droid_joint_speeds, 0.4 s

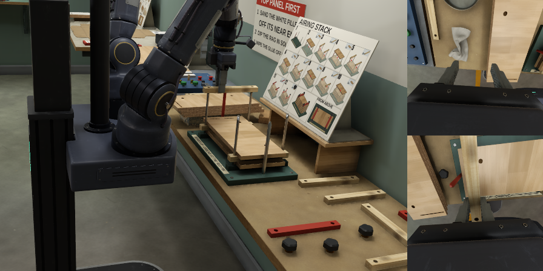R joints -32 39 20 97 -28 64 66, 361 70 187, 0 0 -100, -1 -100 0, 21. L joints 7 10 -14 97 -17 67 -15, 400 393 226, 1 -1 -100, 0 -100 1, 66. Torso joints 509. Base. Camera -218 -1339 606, 33 87 -36, 94 -33 8

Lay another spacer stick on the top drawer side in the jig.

[0.01, 0.03, -0.01, 0.03, -0.02, -0.06, 0.00, 1.00, 0.00, 0.00, 0.00, 0.00, 0.00, 0.00, 0.00, 0.40, 0.000, 0.000, 0.000, 0.000]
